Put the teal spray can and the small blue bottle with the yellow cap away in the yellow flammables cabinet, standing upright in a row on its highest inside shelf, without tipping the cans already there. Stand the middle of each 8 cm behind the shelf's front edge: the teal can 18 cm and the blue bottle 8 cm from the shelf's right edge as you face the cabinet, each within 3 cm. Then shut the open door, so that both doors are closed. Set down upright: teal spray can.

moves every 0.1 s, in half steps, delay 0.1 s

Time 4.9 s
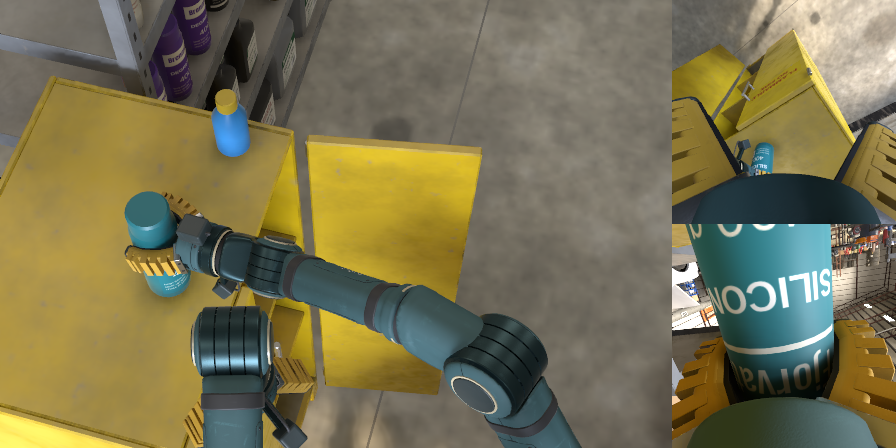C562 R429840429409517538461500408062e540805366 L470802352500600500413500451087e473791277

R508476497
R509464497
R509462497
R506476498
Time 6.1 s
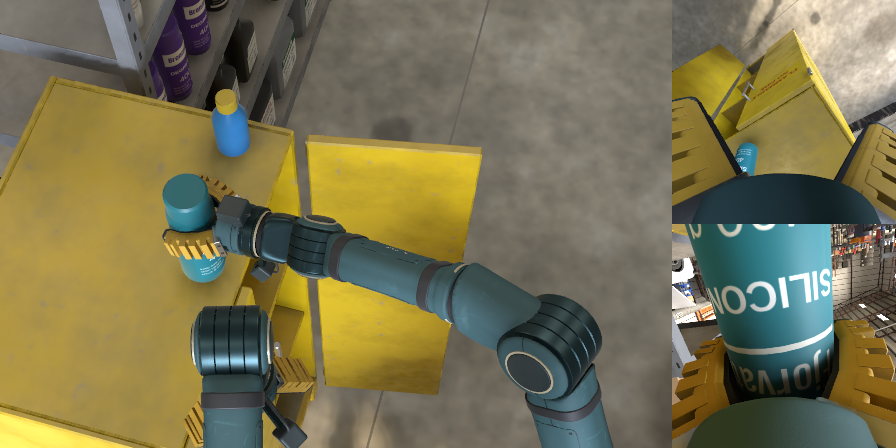C562 R446833432408517535465500406061e555801369 L470802353500600500413500451087e473791277

R604498522500492500500e573486497
R605504525500492500500
R603516526500490500500
R591544526499490498500
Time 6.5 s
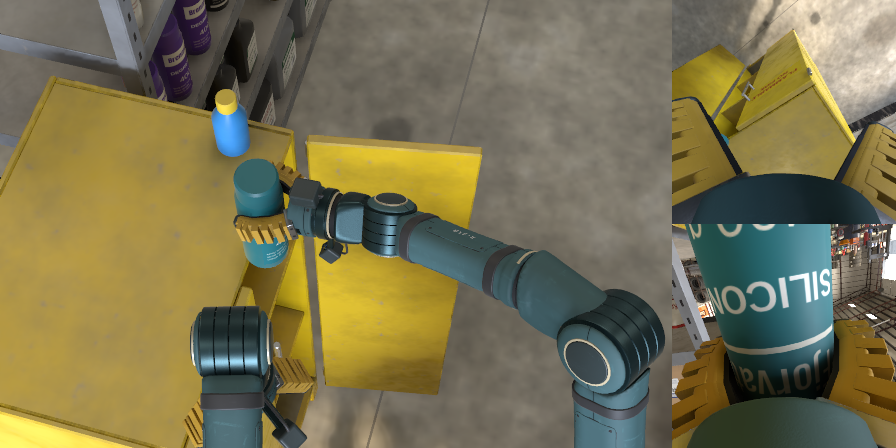C562 R468833438406517529470500405061e572798370 L470802352500600500413500451087e473791277

R568572524499490498500
R539592520500490500500
R516602515500492500500
R505608513500494500500
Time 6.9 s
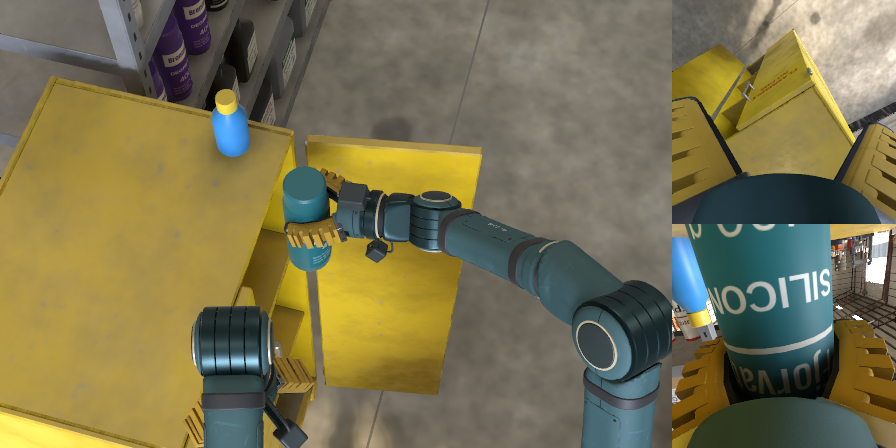C562 R481850442404517522477500403061e577800374 L470802352500600500413500451087e473791277

R502610512500494500500
R500606511499494498500
R499606509499492498500
R499608509500492500500
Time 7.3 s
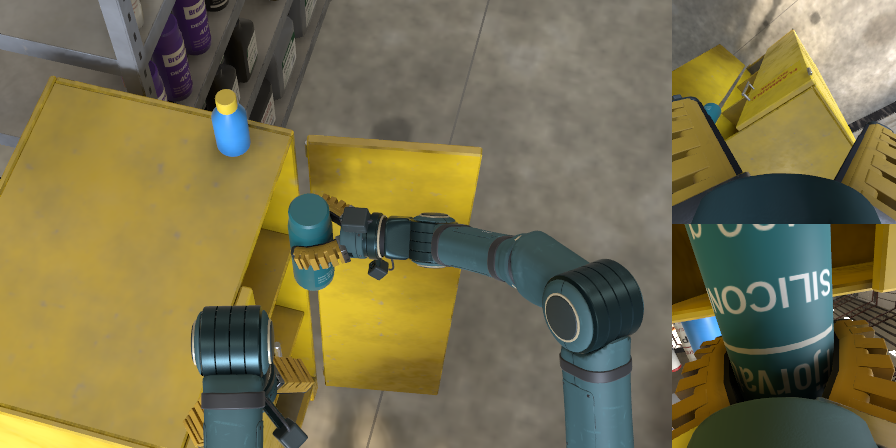C562 R481874445403518518482500402061e571809385 L470802352500600500413500451087e473791277

R502606510500494500500
R500606511499494498500
R493606511499492498500e462572548
R478602510500492500500
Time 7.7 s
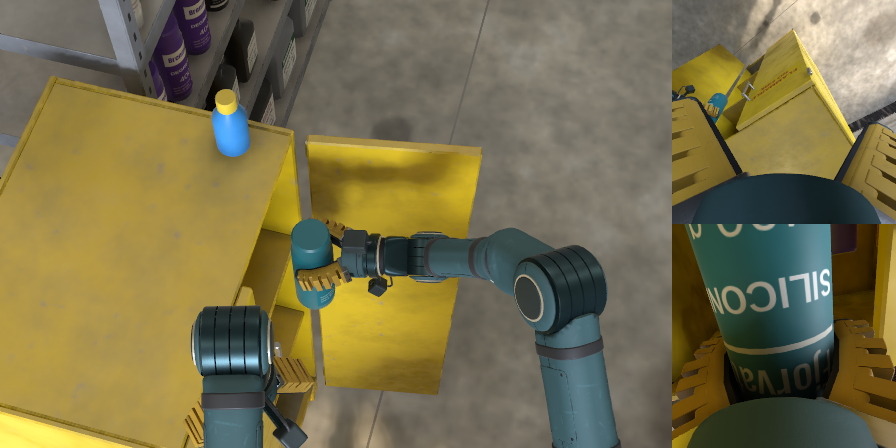C562 R481898448402518512488500401061e564823398 L470802352500600500413500451087e473791277

R464594511500492500500
R447578511500488500500
R431556510500484500500
R417536507499482498500
